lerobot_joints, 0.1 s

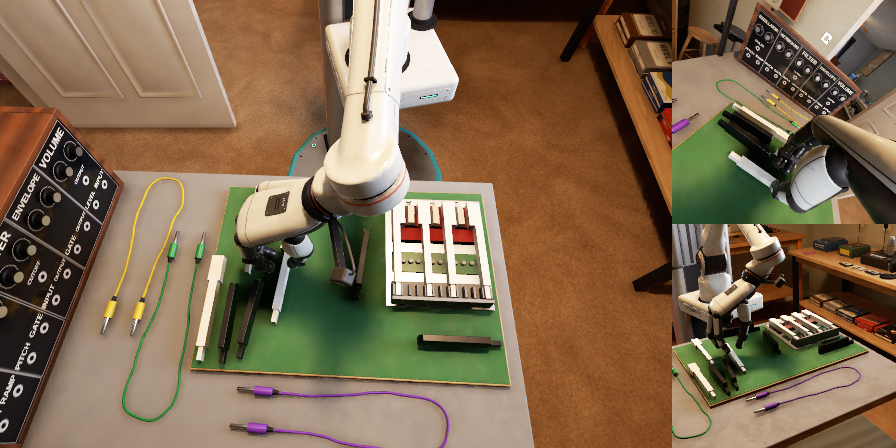R joints 17 31 85 -65 85 83, 608 -318 925, -2 -2 -100, -32 -95 3, 20, tips 21 46 177, 34 86 178, 9 87 178, -14 58 93, -30 56 85. Torso joints 455. Camera 894 -259 1545, -47 7 -88, 20 98 -3
{"j1.pos": 17.4, "j2.pos": 31.0, "j3.pos": 84.9, "j4.pos": -65.4, "j5.pos": 84.5, "j6.pos": 82.8, "grip.pos": 14, "thumb_x.pos": 21.3, "thumb_y.pos": 45.8, "thumb_z.pos": 176.8, "index_x.pos": 33.8, "index_y.pos": 86.4, "index_z.pos": 178.5, "middle_x.pos": 8.7, "middle_y.pos": 87.0, "middle_z.pos": 178.0, "ring_x.pos": -13.9, "ring_y.pos": 57.5, "ring_z.pos": 93.4, "little_x.pos": -30.1, "little_y.pos": 55.6, "little_z.pos": 84.8, "t1.pos": 455.0}

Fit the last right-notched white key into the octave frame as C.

{"j1.pos": 17.3, "j2.pos": 31.9, "j3.pos": 85.3, "j4.pos": -65.3, "j5.pos": 83.4, "j6.pos": 84.2, "grip.pos": 15, "thumb_x.pos": 21.5, "thumb_y.pos": 45.6, "thumb_z.pos": 176.8, "index_x.pos": 33.9, "index_y.pos": 86.9, "index_z.pos": 178.4, "middle_x.pos": 8.8, "middle_y.pos": 87.1, "middle_z.pos": 178.2, "ring_x.pos": -14.0, "ring_y.pos": 57.5, "ring_z.pos": 93.5, "little_x.pos": -30.4, "little_y.pos": 55.7, "little_z.pos": 84.7, "t1.pos": 455.0}
